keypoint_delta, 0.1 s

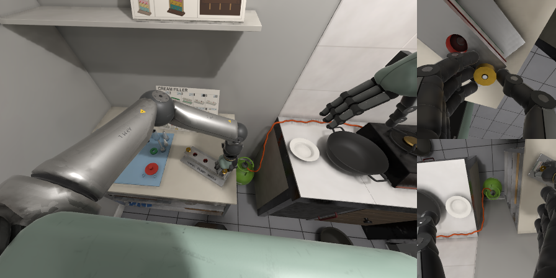R 376 246 244, 0 100 0, -99 0 10, 126, tips 0 -75 145, 23 74 147, 0 74 147, -23 74 147. L 89 703 315, -5 100 -1, 99 5 15, 27, tips 0 22 146, 23 -18 147, 0 -23 148, -23 -18 147. Base. Camera 1606, 0 80 60, 100 0 0

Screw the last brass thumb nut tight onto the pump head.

R500500500t500500500i500500500m500500500r500500500 L502500501486500497515502502t500489495i500502499m500510496r500502499 B500500500
